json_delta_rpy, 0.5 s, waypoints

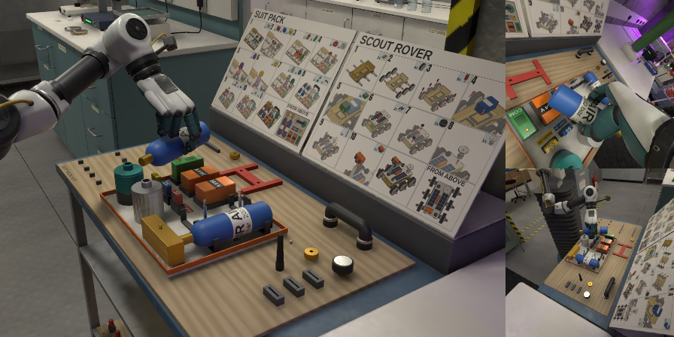R 386 -522 136, 0 7 -100, 7 -100 -7, 42, tips 15 18 124, 23 75 125, 7 75 125, -10 43 56, -22 42 51. Base. Camera -328 -1236 535, 73 54 -42, 59 -81 0

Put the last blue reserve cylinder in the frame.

{"arm": {"position": {"x": -19.3, "y": -94.6, "z": -23.8}, "rotation": {"roll": 0.5, "pitch": 0.2, "yaw": -21.9}, "grip": 0.29, "thumb": {"thumb_x": 2.9, "thumb_y": 35.5, "thumb_z": -11.1}, "index": {"index_x": -1.8, "index_y": -19.1, "index_z": -4.7}, "middle": {"middle_x": -0.5, "middle_y": -19.0, "middle_z": -5.9}, "ring": {"ring_x": -0.1, "ring_y": 0.3, "ring_z": -0.3}, "little": {"little_x": 0.7, "little_y": -0.8, "little_z": -0.3}}, "base": {"forward": -0.1, "left": -0.2, "turn_left": 0.0}}
